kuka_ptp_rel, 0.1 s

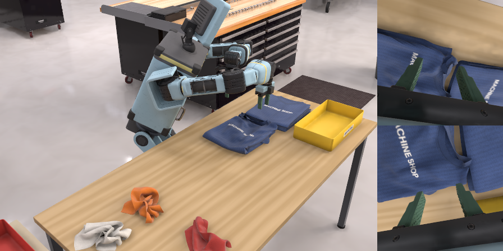R joints 132 18 -104 88 -73 83 -81, 514 -54 179, -1 -1 -100, 52 85 -1, 55. L joints 116 23 -79 127 97 -99 73, 330 54 182, 1 1 -100, 52 85 1, 60. Torso joints 419. Base. Camera 491 -1920 1138, -17 84 -51, 98 19 -2

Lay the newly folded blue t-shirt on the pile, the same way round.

R: PTP_REL {A1 -1.56, A2 0.25, A3 -0.99, A4 -0.72, A5 -1.29, A6 -1.30, A7 -0.90}
R: GRIP(75.7)
L: PTP_REL {A1 -0.79, A2 -0.98, A3 -2.59, A4 -1.95, A5 -2.45, A6 1.89, A7 -1.11}
L: GRIP(76.1)
